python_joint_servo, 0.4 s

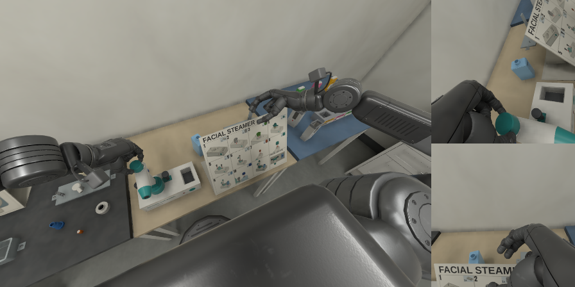R joints 108 108 -108 132 97 -38 45, 343 -305 345, 12 70 -71, 98 -17 0, 44, tips 15 17 125, 24 76 126, 7 76 125, -10 40 66, -21 39 59. L joints 115 56 -121 136 66 -43 45, 348 123 280, 0 0 -100, -70 71 0, 15, tips 15 -27 124, 14 -70 125, 6 -45 63, -10 -41 57, -22 -41 51. Torso joints 368. Base. Head -23 54. Camera 58 -30 690, 53 -23 -81, -39 -92 0
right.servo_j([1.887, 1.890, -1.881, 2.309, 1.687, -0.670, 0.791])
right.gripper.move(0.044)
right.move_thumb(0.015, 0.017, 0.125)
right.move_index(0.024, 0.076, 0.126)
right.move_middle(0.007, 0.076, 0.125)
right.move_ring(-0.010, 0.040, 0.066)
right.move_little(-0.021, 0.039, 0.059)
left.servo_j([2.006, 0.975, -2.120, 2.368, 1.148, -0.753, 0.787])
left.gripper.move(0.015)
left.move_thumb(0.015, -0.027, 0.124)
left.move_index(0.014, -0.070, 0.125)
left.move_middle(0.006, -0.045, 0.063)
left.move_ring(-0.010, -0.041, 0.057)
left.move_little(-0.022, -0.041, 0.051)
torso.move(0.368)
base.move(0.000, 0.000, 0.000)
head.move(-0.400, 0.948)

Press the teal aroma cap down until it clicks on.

right.gripper.move(0.045)
right.move_index(0.024, 0.077, 0.126)
right.move_middle(0.006, 0.077, 0.125)
left.servo_j([2.019, 0.975, -2.115, 2.368, 1.169, -0.759, 0.778])
left.gripper.move(0.018)
left.move_thumb(0.015, -0.024, 0.124)
left.move_index(0.014, -0.071, 0.125)
left.move_middle(0.006, -0.045, 0.064)
left.move_ring(-0.009, -0.041, 0.057)
left.move_little(-0.021, -0.041, 0.051)
head.move(-0.400, 0.947)
